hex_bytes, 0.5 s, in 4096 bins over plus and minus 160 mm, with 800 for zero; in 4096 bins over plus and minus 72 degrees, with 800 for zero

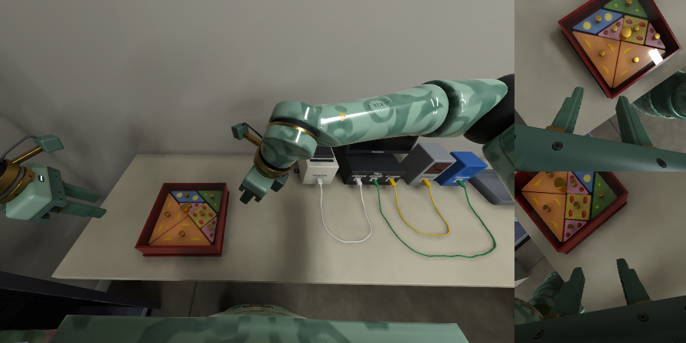R -17 345 242, -33 93 16, 45 1 89, 43. L -371 344 202, 26 93 24, 68 0 -73, 44. Base. Head 1 49. Camera 1428, 0 75 66, 100 0 0

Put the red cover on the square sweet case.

done
